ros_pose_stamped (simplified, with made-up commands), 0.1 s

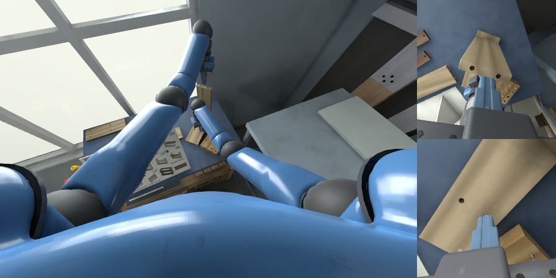R 583 29 899, 1 0 -100, 41 -91 0, 0. L 707 -4 1176, 0 0 -100, -28 -96 0, 0. Base. Head -2 62. Camera 90 -4 1677, 47 -2 -88, -4 -100 0
right_pose: {position: {x: 0.5829, y: 0.0293, z: 0.8994}, orientation: {x: 0.978, y: 0.208, z: 0.003, w: 0.000}}
right_gripper: {position: 0.0000}
left_pose: {position: {x: 0.7065, y: -0.0043, z: 1.1764}, orientation: {x: -0.990, y: 0.140, z: -0.001, w: 0.000}}
left_gripper: {position: 0.0000}
base: {forward: 0.0000, left: 0.0000, turn_left: 0.000}
head: {pan: -0.040, tilt: 1.082}

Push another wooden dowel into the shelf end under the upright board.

right_pose: {position: {x: 0.5842, y: 0.0293, z: 0.8846}, orientation: {x: 0.978, y: 0.208, z: 0.001, w: 0.000}}
right_gripper: {position: 0.0001}
left_pose: {position: {x: 0.7099, y: -0.0036, z: 1.1742}, orientation: {x: -0.990, y: 0.140, z: 0.000, w: 0.000}}
left_gripper: {position: 0.0001}
base: {forward: -0.0001, left: 0.0000, turn_left: 0.000}
